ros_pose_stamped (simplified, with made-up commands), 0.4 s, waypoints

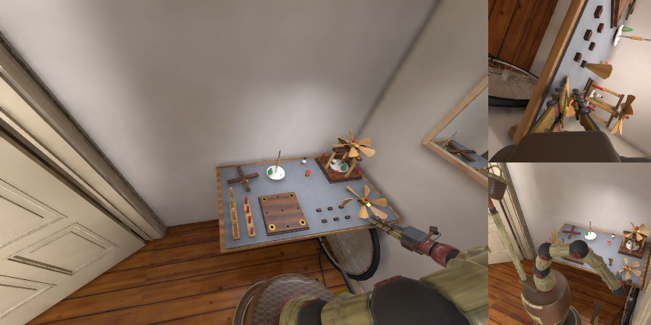R 412 -443 63, 79 31 -53, 33 51 79, 13. Base. Camera 53 186 826, 69 2 -72, 2 -100 0
pose: {position: {x: 0.4119, y: -0.4435, z: 0.0629}, orientation: {x: 0.354, y: 0.800, z: 0.343, w: 0.342}}
gripper: {position: 0.0130}
base: {forward: 0.0000, left: 0.0000, turn_left: 0.000}

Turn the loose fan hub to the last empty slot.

pose: {position: {x: 0.4374, y: -0.4519, z: 0.1118}, orientation: {x: 0.231, y: 0.924, z: 0.214, w: 0.217}}
base: {forward: 0.0001, left: 0.0000, turn_left: 0.000}
